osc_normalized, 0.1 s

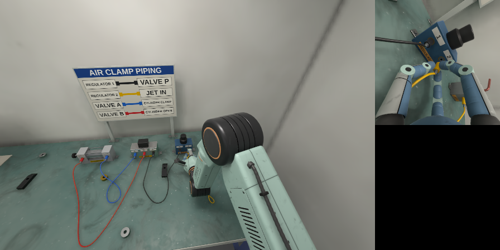R 595 120 899, 96 4 -29, 18 -86 48, 10, tips 0 -14 146, 12 5 146, -11 7 146. Base. Head -7 38. Camera 59 199 1522, 79 -10 -61, -13 -99 0

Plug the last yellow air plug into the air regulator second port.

[0.012, 0.000, -0.001, 0.000, 0.000, 0.000, 1.00, 0.000, 0.000, 0.000, 0.000, 0.000, 0.000, 0.000, 0.000, 0.000, 0.000, 0.000, 0.000, 0.000, 0.000]
